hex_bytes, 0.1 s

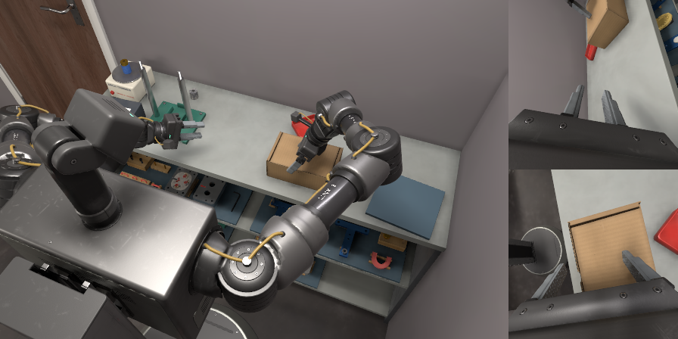R 97 1022 810, -41 90 12, 37 4 93, 102. L -218 984 903, 85 37 38, -32 93 -21, 34. Base. Camera 1123, -3 80 60, 100 4 0

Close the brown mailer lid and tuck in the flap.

80080080080080080013C74E86E7318037F57D5B08800800800
